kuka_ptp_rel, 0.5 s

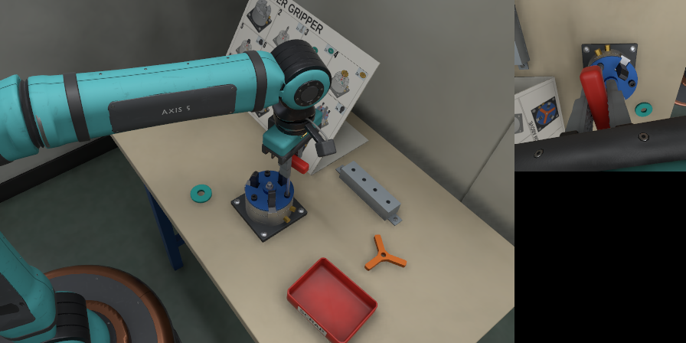R joints 6 -4 100 0 83 -118, 615 -57 175, 1 0 -100, -93 -38 -1, 17. Camera 324 -507 840, 27 55 -79, 90 -44 0

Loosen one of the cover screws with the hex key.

PTP_REL {A1 0.09, A2 -0.09, A3 -0.47, A4 0.19, A5 0.42, A6 -38.71}
GRIP(0.5)
